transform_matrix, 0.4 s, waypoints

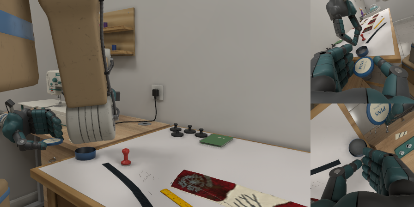R 445 -230 851, 19 9 -98, 96 18 20, 0, tips 0 -15 180, 43 11 183, 14 11 183, -14 11 183, -43 11 183. L 470 -58 830, -32 -92 -23, -84 39 -39, 63, tips 0 49 180, 43 -40 184, 14 -39 184, -14 -39 184, -43 -40 184. Camera -464 -364 1098, 98 -9 -16, -9 -100 1
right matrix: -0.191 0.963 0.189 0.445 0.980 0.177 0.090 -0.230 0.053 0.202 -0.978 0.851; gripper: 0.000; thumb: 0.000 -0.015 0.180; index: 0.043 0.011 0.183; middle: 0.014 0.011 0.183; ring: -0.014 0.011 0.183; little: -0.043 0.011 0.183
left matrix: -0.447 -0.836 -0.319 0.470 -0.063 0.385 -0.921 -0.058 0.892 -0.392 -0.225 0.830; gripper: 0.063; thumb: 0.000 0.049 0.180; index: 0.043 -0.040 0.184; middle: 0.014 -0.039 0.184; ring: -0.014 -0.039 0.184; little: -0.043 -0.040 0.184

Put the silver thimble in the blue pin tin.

right matrix: -0.186 0.981 0.048 0.433 0.982 0.184 0.035 -0.194 0.025 0.053 -0.998 0.826; gripper: 0.001; thumb: 0.000 -0.009 0.178; index: 0.043 0.009 0.183; middle: 0.014 0.008 0.182; ring: -0.014 0.008 0.182; little: -0.043 0.009 0.183
left gripper: 0.049; thumb: 0.000 0.042 0.180; index: 0.043 -0.036 0.184; middle: 0.014 -0.036 0.184; ring: -0.014 -0.036 0.184; little: -0.043 -0.036 0.183
